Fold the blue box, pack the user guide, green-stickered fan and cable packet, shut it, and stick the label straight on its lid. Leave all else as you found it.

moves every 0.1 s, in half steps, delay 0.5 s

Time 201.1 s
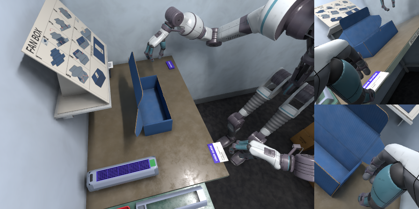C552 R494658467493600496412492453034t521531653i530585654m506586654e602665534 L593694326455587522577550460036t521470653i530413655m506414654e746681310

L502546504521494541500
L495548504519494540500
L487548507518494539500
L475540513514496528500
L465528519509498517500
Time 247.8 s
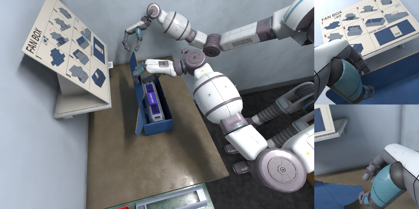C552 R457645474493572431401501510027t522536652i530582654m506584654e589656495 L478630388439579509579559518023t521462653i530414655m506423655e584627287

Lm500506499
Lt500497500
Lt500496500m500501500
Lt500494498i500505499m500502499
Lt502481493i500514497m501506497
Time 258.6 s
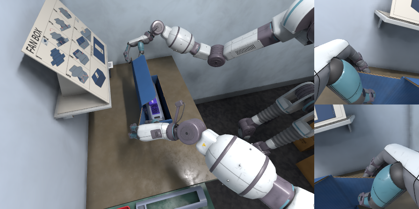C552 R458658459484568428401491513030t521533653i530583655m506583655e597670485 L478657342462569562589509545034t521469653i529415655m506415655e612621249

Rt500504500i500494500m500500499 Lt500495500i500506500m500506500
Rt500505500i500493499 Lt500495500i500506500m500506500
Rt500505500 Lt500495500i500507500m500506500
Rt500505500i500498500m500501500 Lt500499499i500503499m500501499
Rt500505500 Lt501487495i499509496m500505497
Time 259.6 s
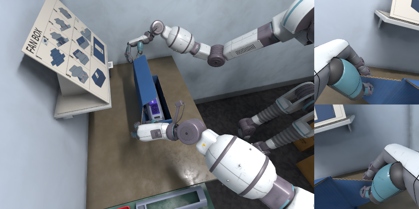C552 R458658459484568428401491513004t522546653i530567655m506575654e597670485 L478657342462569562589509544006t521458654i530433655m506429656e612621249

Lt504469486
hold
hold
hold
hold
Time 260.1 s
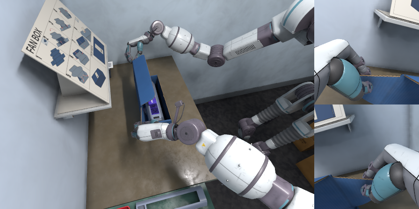C552 R458658459484568428401491513000t522550652i531566654m506572653e597670485 L478657343462569562589509544000t522453652i531437653m506430654e612621249

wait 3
R517502498498512499500 L521500506501486498500
R532502494498524496500t505530486i499474487m500491496 L541502512504474498500
R546502490496532495500 L555504517507466498500e514542508
R545500484496532495500 L551502522506466499500e503538515
R541502476495530496500 L545504530504464498500e492538527
R539504469495530496500 L539506538505464496500t505469486i498519490e479542540
R537504465494530498500 L535504547507464498500i498520490m500508496e468542551
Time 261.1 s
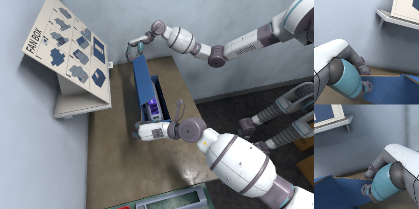C552 R460658459481567429402492518000t521551652i530566654m506572653e598671485 L480657343459569560587508549000t522453652i531437653m506430654e613622249

R535504461496530499500t506531486m500495498 L530504553506464499500m500506497e460544562
R532504459495530504500 L523504556503464502500e455544574
R529502456495530504500 L518502559504464505500i501522489m500503499e452544582
R523504454495528504500e532528442 L512506560502464507500e452542589
R518504453496528505500t504532485i500473488m500500499e528522464 L506506560502466507500i501522489m500501500e450538595
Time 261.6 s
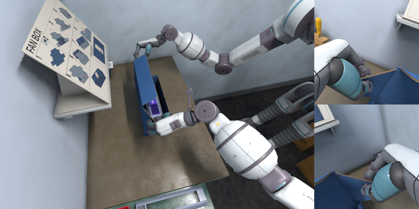C552 R469658457463566434411496546000t521551652i529567655m506569652e610682479 L491658348443567548567504574000t522452652i529436653m506435652e614632253

R514504453496526505500e524514476 L500506563501468506500e452532599
R514508453495522506500t502532484i500472487m500501501e525514481 L497508563502472507500i501524489m501505497
R517516465493512515500t501530485m500498499e547518508 L504516551499486517500e492542567
R521528479492500527500t501532484e574524535 L516526535496498528500e527560531
R527534488492492534500e591526540 L529534522493508535500e552570507
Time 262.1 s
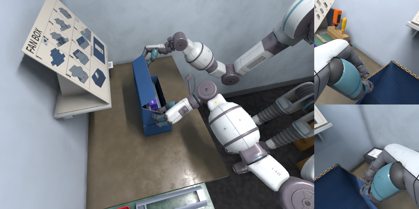C552 R476658449445562444427497569000t523549653i529569655m506565651e619692463 L495658358427562529539503592000t524452652i527432654m506436651e604643270

R527534491492490537500e591520540 L529534518494512538500e560566498
R524536496492488537500e585512548 L527536514491514538500e563562493
R521538499495484536500 L524536511489514537500e566558490
R519536502495484536500 L522538507490514535500e566552490
R515536504496484535500 L519536502490516533500e563544488
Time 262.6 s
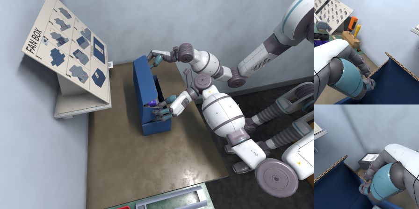C552 R479661445427550453442491581000t527553651i529574657m506568651e630697461 L496661365415551511518508598000t530450651i531428655m507434652e599653288

R512534504497484533500 L517536498488516531500
R511532506500486530500 L517534498488514529500
R508520503500488520500 L512524501493510520500
R503512500 L504514501495508509500
R500504497500494503500 L502506501
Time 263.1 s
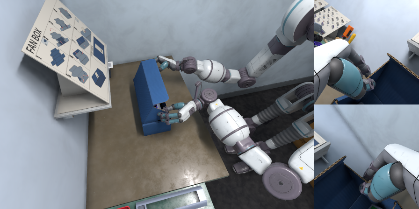C552 R484668447419527449443478579000t527553651i529574657m506567651e650701464 L501667366405528512518521596000t530449651i532429655m507435652e614669288

hold
hold
R500500500500500500500
hold
R498500499
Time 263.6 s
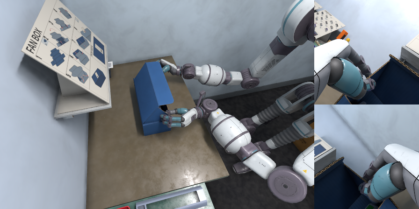C552 R486673448418510444444469576000t528552652i530574657m506567651e656702463 L504672365402511516518531593000t531450651i532429655m507436652e621673287

hold
Rt498528487i499472489m500498500
Rt499513495i500487496m500499500
Rt501500500i501500500m500501500
Rt501500500i501501500 Lt495471486i497526489m500504498
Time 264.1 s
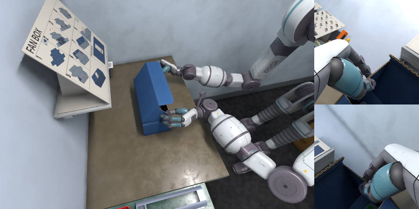C552 R486673448417510446446470578000t528552652i530573656m506566650e656703458 L504672365402511516518531593000t531450651i532429655m507436652e621673287

Rt500499500i500501500
Rm500502500
Rt499499499i500501499m500503500
Rt498494500i500505499m500507501
Rt495489500i501508498m500510502
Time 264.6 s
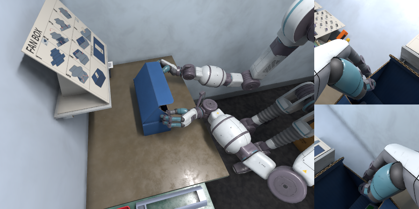C552 R486673448417510445445469578000t529551652i530574657m506566651e656703459 L504672365402511516518531593000t531450651i532429655m507436652e621673287

Rt494489501i501506498m500509503
Rt495493501i500500499
Ri500497500m500501502
hold
Rt499500500i500498500
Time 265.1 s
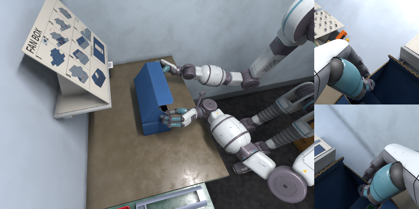C552 R486673448418510444444469577008t528547652i529578656m506572651e656703462 L504672365402510516519531593000t528450651i527430655m506435652e621673287

hold
hold
hold
hold
Rt500499500i500501500m500501500
R513496510502494501500t500495500i500504500m500505500
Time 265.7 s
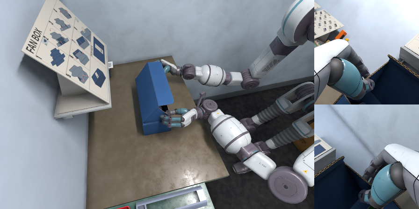C552 R486673448418510444444469577020t521538653i530579655m506578654e656703462 L504672365402510517519532593000t528450651i527430655m506435652e621673286

R530488526t500492500i500508500m500508500
R545482540t500491500i500509500m500509500
R548478539t500499500i500501500m500501500
R540462536506500495500t500499500i500501500m500501500
R526440532517502488500t500497500i500503500m500503500
R509416525529504482500t500492500i500508500m500508500e479458610
R495400514537506475500t500490500i500510500m500510500e445444624
R486390505542506472500t500490500i500510500m500510500e416428629
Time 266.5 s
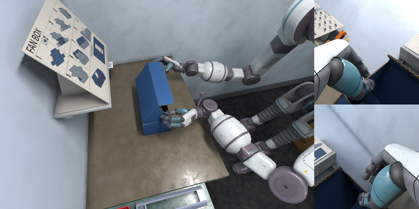C552 R493670454419510442442468575037t521529653i530587655m506587654e660701470 L504672365402510517519532593000t528450651i527430655m506435652e621673286

R484392501543504470500
R485404493542500469500
R486422482540494468500
R488446466538486466500
R488468453534478466500
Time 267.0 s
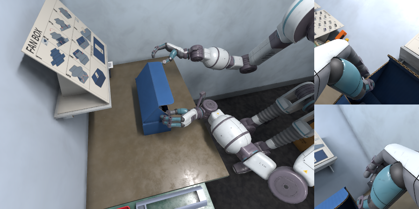C552 R496653460420533449440461570051t521522653i530594655m506594654e660694492 L504672365402510517519532593000t528450651i527430655m506435652e621673286

R490486444530472465500
R488496440527470465500
R490500437525468464500
R488502433524468466500
R488502433524468466500
